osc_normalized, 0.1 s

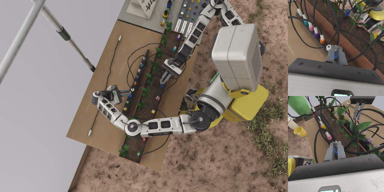R 312 112 183, 0 81 -59, 100 0 0, 10. L 443 291 113, -41 -70 -58, -86 51 0, 11. Base. Camera 220 407 1135, 13 -16 -98, -78 -63 0

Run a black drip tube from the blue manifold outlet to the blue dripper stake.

[-0.001, 0.001, -0.009, 0.000, 0.000, 0.000, 0.99, 0.000, 0.000, 0.000, 0.000, 0.000, 0.000, 1.00, 0.000, 0.000, 0.000]
